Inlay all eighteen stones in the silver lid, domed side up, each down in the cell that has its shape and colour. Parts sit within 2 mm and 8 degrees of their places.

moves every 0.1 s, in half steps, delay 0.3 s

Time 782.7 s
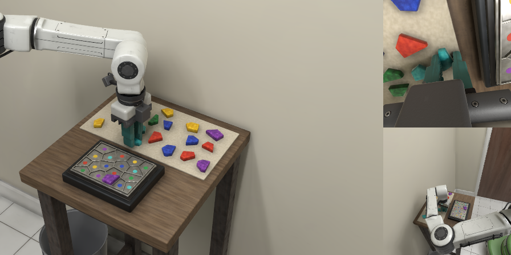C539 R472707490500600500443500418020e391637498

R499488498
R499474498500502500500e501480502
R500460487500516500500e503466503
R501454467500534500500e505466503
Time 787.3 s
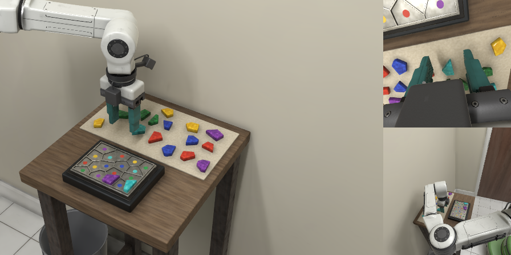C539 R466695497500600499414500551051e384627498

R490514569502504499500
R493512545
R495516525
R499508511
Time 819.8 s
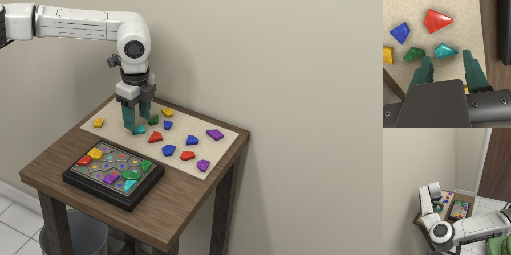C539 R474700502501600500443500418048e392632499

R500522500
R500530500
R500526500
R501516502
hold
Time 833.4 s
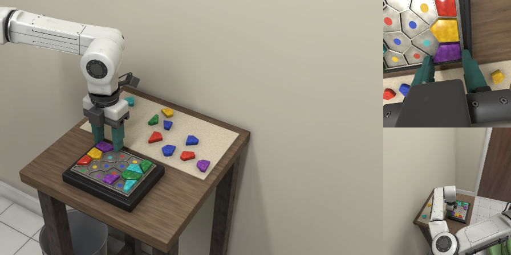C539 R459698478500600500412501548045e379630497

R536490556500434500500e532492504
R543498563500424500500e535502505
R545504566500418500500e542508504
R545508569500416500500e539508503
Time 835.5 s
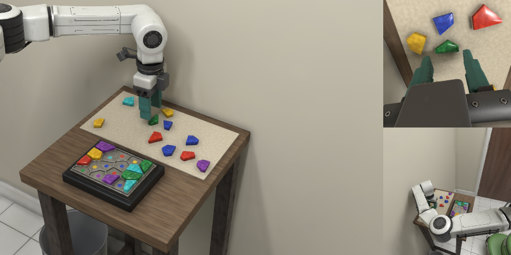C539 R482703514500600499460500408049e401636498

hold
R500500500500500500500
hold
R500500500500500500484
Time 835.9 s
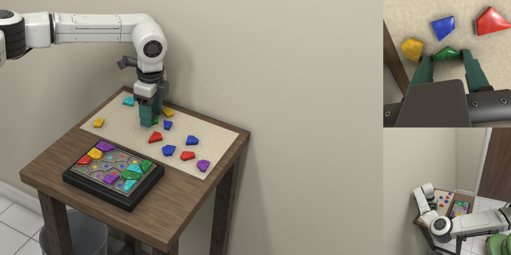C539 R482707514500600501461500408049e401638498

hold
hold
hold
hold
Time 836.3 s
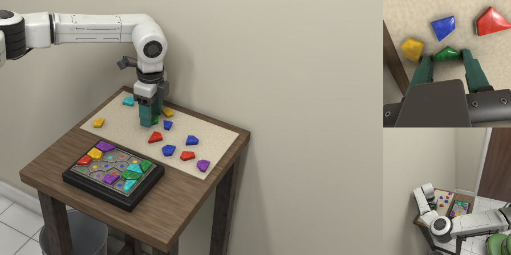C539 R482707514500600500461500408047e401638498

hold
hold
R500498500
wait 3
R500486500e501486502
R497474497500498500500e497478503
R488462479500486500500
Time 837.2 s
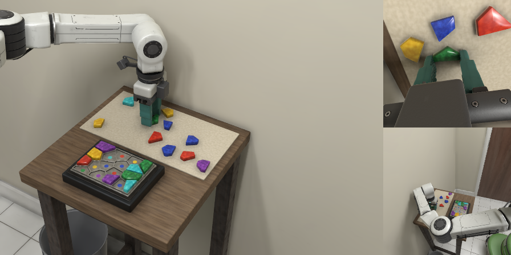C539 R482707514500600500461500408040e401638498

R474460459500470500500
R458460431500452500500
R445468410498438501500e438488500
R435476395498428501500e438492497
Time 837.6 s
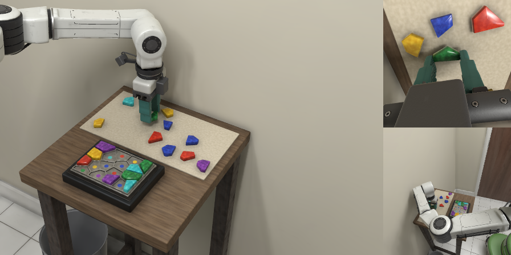C539 R480701511500600501467501405040e397634499

R429482387498420501500e441496495
R428486383500418500500e442502493
R428490383498418501500e452506493
R433494389497420500500
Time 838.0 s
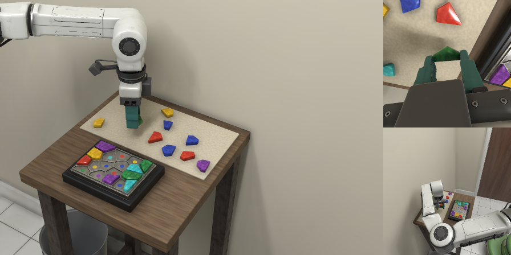C539 R468695492500600501513501401040e385632498

R436500399497420500500
R447504414498426501500
R457506429498436501500
R472508451498454501500e493516498
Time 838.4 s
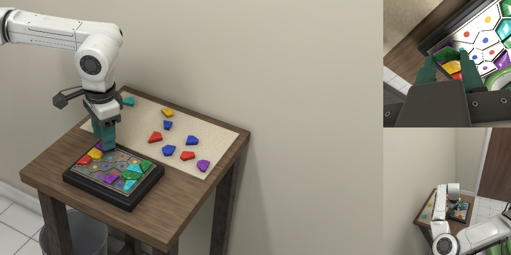C539 R454693468500600501566501425040e376634496

R483510470500468500500e499508498
R493508485500484500500e497508500
Re497506500
hold
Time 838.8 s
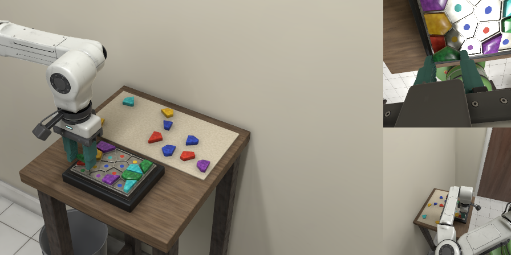C539 R446695455500600500591501458040e374638495

hold
R500506500
R500512500
R500514500
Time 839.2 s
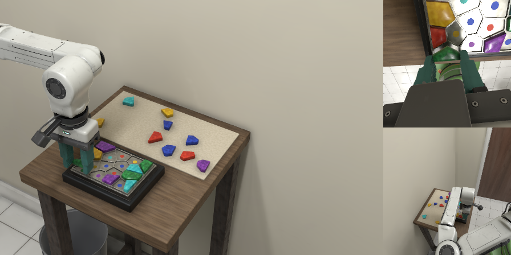C539 R445696454500600500593500462040e374639495

R500512500
R500510500
R502506499500500500510
R502502499500500500504
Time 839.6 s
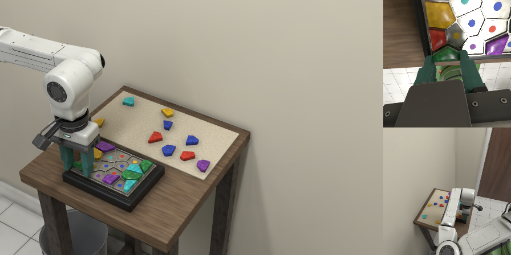C539 R445698454500600500593501462040e374640495

hold
hold
hold
hold
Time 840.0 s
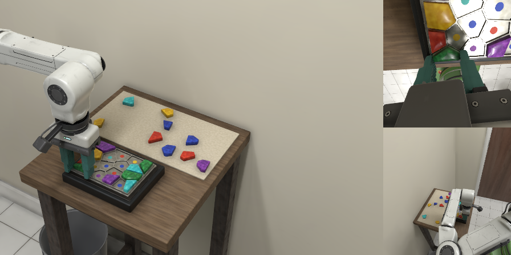C539 R445699454499600500593501462040e374641495

hold
hold
R500488500
R501474502500500500490
R514470517500496500500
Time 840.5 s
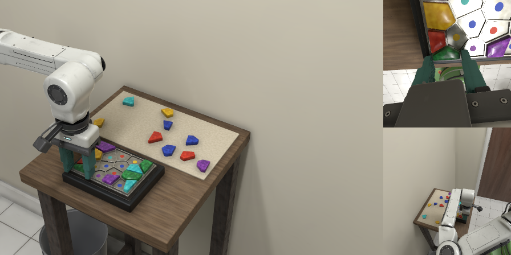C539 R446699454500600500593501462044e374641495

R531474534500492500500
R549482553500486500500
R562490568500482500500e533486509
R571498579500480500500e539490509
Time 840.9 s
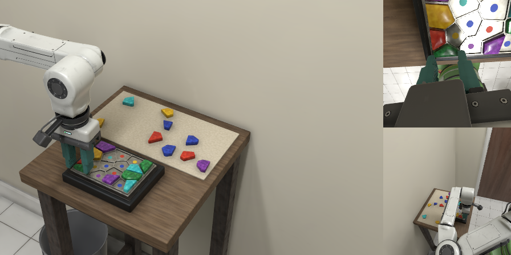C539 R448695457500600500593500464034e376638496

R576502585502478499500e546492508
R578504586502478499500
R578506586500478500500
R579510585500476500500
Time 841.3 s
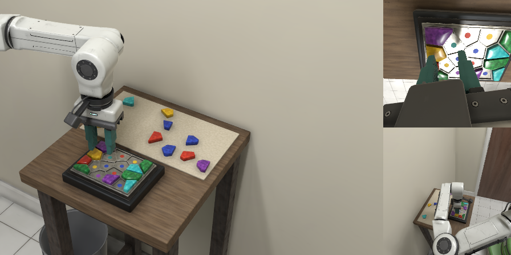C539 R461693471499600500597501476034e384636497

R579514585502476499500
R574514582502478499500e564500499
R567516574502478499500e560496497
R557516562502480499500
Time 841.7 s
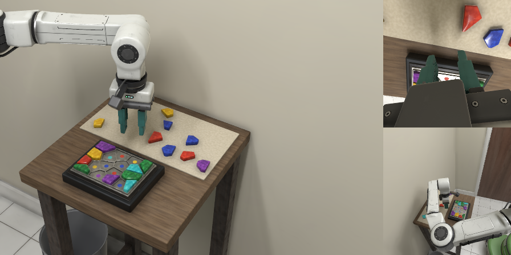C539 R477695490499600499600501493034e397637498

R545516548502482499500
R531516534502486499500
R520514520502492499500
R508510509502496499500
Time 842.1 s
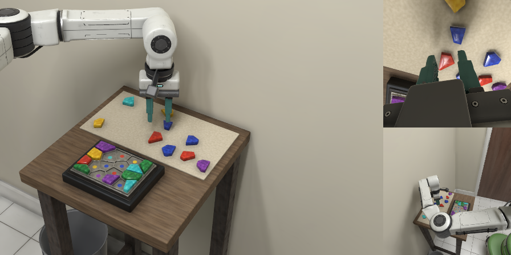C539 R490698504499600499600501508034e409637497

hold
hold
hold
R500514500500504500500
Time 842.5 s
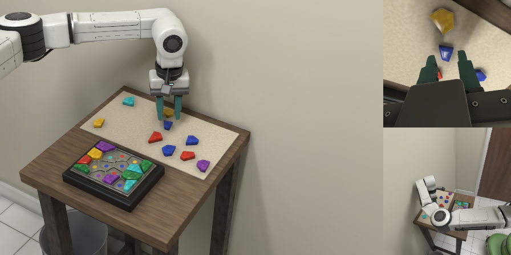C539 R494700508500600500599500514034e412638497

R502526499500506500500
R502528499
R500520500
R500512500
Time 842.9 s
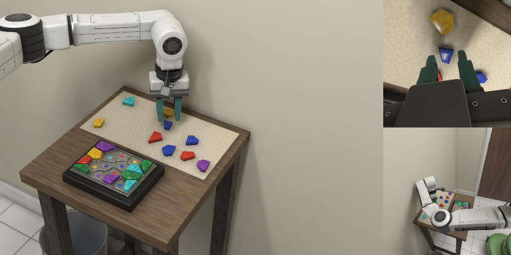C539 R494703508500600500599500512034e412640496

R500504500
hold
R500498500500500500484
hold
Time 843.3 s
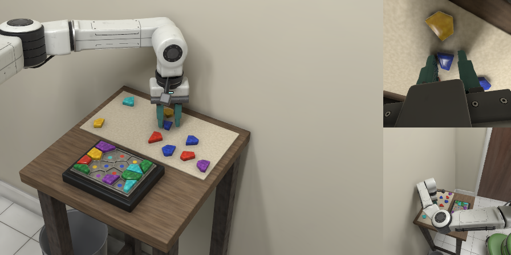C539 R494706508500600500599500512034e412642496

hold
hold
hold
hold
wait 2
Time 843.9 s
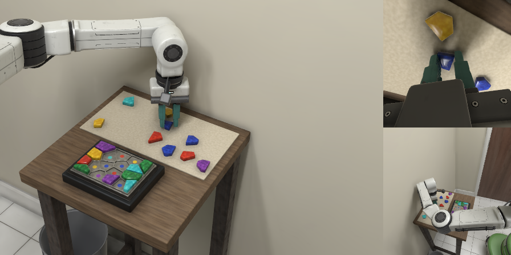C539 R494706508500600500599500512024e412642496

R499486498
R499474498500504500500
R496468493500516500500e494476505
R493472482500534500500
R487474469500554500500
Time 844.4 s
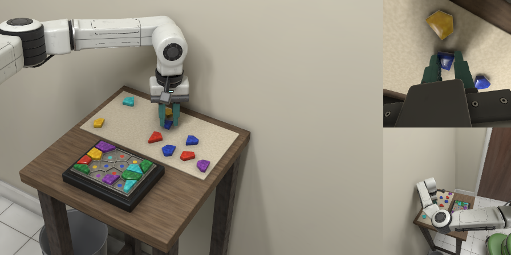C539 R494703508500600500599500510024e412640496

R481476456500568500500
R476478447500580500500e478484505
R475482442500586500500e475484505
R476486440498588501500e480486504
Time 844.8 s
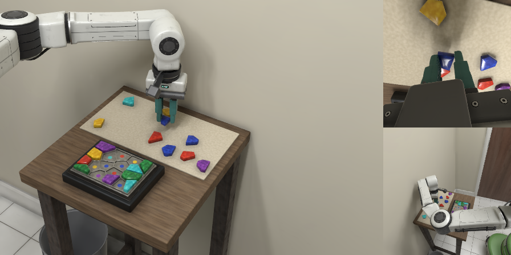C539 R491698502500600500597500475024e409637497

R474488438498588501500
R474488438500590500500
R474490438500590500500e486492502
R476492440501590502500e491486502
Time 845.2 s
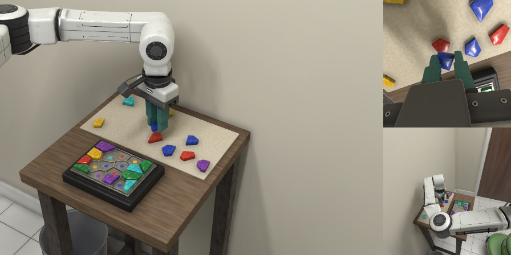C539 R486695490500600500563500422024e404634498

R476494440501590502500e496490501
R474494438498588501500e496492501
R474494438498588501500e496492501
R474496438500590500500e500492500
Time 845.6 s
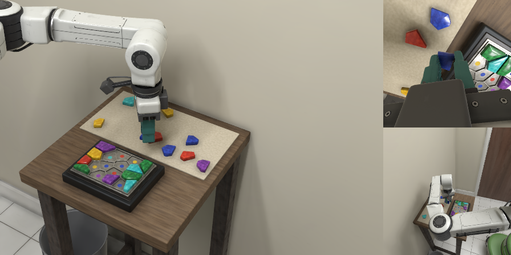C539 R481693477500600501501501400024e401632499

R474498438500590500500e504494499
R474498438498588501500e507498499
R476500440498588501500e510494499
R475502442500590500500
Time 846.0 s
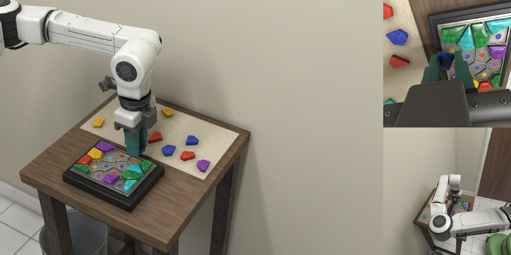C539 R475692463500600501440501420024e401631499

R479502447500588500500
R481504456500580500500
R486506465500570500500
R489508475500552500500e512496498
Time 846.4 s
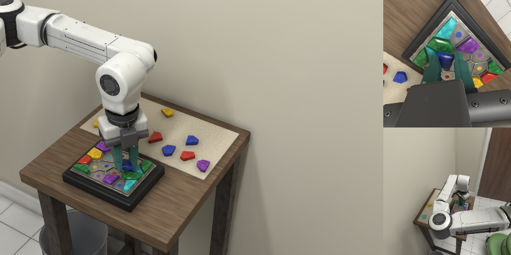C539 R471693451500600500404500472024e403630499

R493508485498534501500
R498504494498516501500
R499502498500504500500
R500500500
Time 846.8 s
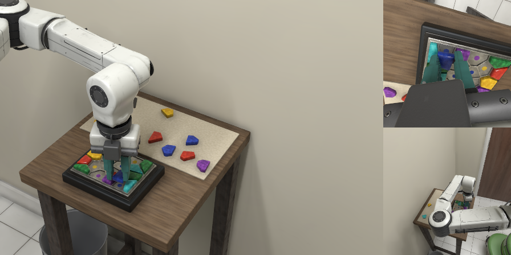C539 R468695445500600500401500514024e405630499

hold
hold
R500506500
R501514502
R501514502
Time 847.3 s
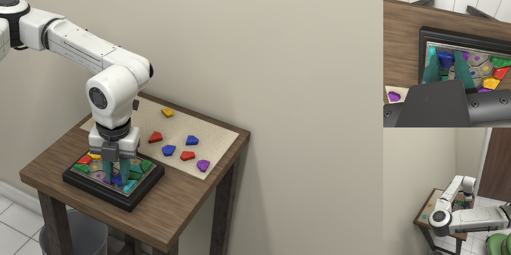C539 R468695445500600500401500514024e405630499

R500510500500500500510
R500506500500500500504
hold
hold
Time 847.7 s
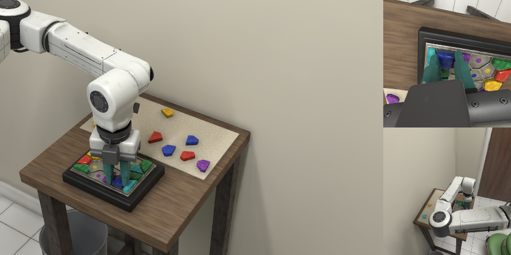C539 R468697446500600500401500514024e405632498

hold
hold
hold
hold
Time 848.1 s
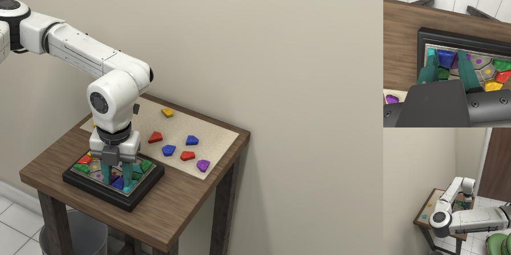C539 R468698446500600500401500514028e405632498

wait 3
R499486498
R502474499500498500508
R508472504500484500500
R518478509500468500500
R530486514500450500500
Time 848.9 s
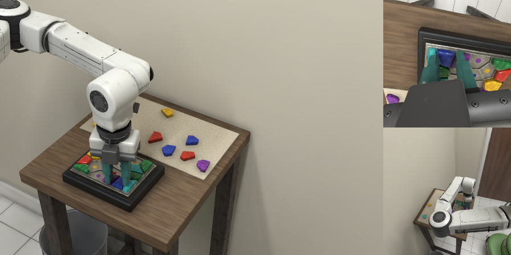C539 R468695446500600500401500513028e405630498

R541490521500436500500e522496498
R546494524500424500500e527496495
R550498526502418499500e526504497
R552502524502416499500e527510495
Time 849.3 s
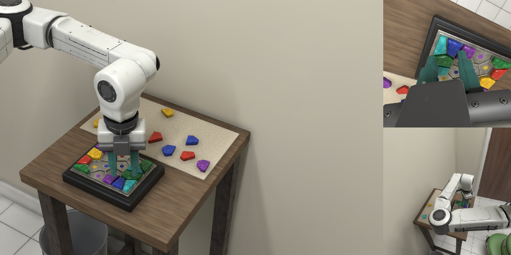C539 R474692449500600500402500480036e408630498

R553504526500416500500e527510495
R553504526500416500500e529508494
R550506526500416500500e530508493
R550506526502416499500e532508491
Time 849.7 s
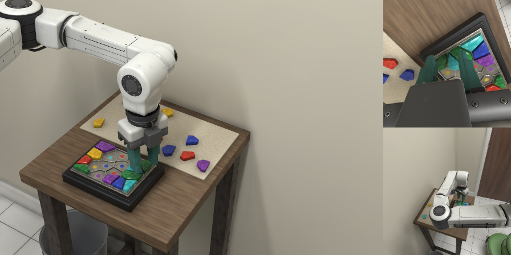C539 R485692454500600500431500427036e415631497

R550508526502416499500e534510490
R552508524500414497500e531510490
R552510524499414498500e532510489
R550512526500416500500e534510487
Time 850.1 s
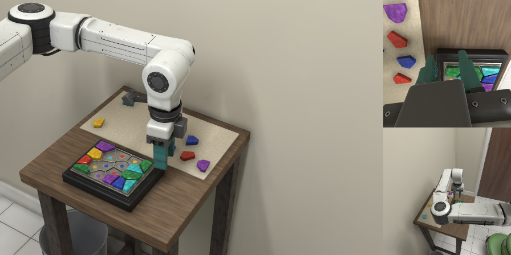C539 R496693460499600500486500401036e421633495

R549512524500416500500e535512486
R546512524502416499500e532514486
R542514522502418499500e528512487
R535514517500424500500e524510488
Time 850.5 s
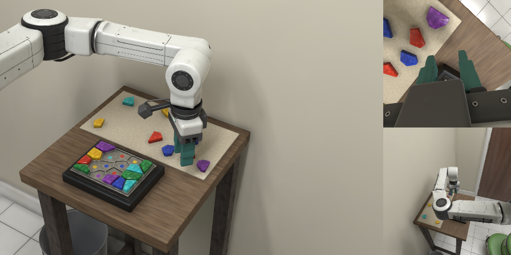C539 R506696465500600500547500411036e429635493

R529514512500434500500e518510490
R518512509502452499500e510510494
R509508505502468499500e503506497
R504504502500484500500
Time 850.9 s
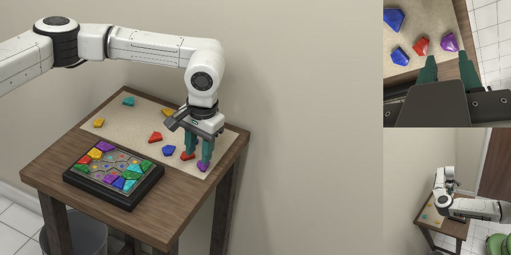C539 R514699469499600500586500449036e434637490

hold
hold
hold
hold
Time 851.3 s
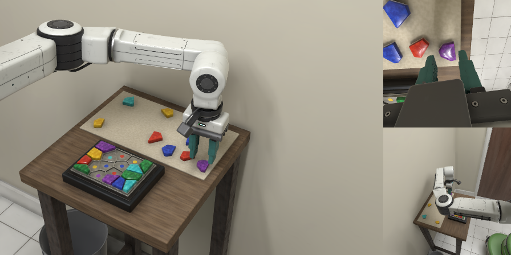C539 R515700470499600500593501463036e435638489

R500516500
R501532502500502500500
R501534502
R500524500
hold
R500504500500502500500
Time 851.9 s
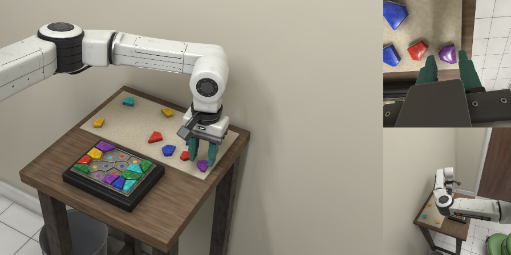C539 R515705470499600500592501462036e436641489

R500500500
R500500500500500500485
hold
hold
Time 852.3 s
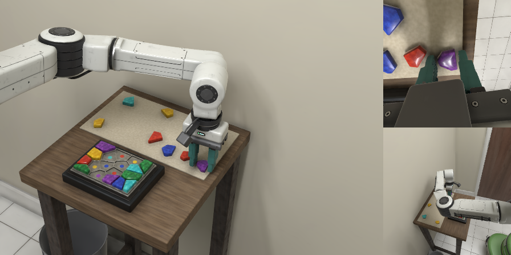C539 R515707470499600500592500461036e435642489

hold
hold
hold
R499500498500500500492
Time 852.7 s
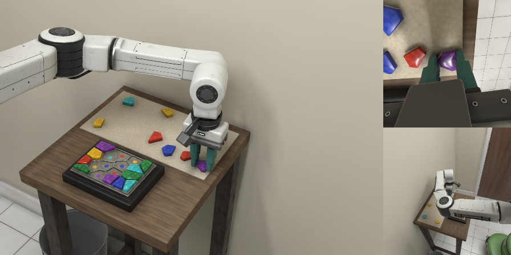C539 R515707470499600500592500461027e435642489

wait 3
R500486500
R497474500500502500500
R482462494500516500500
R461458488500532500500e469474519
R433460483500552500500e447472527
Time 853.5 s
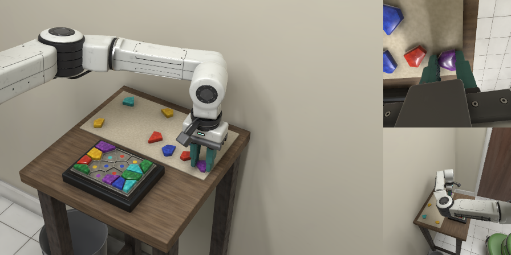C539 R515705470499600500592500461027e435641489

R411468475500566500500e426478530
R395476471500576500500e415482529
R386482467500582503500
R384486467500586503500
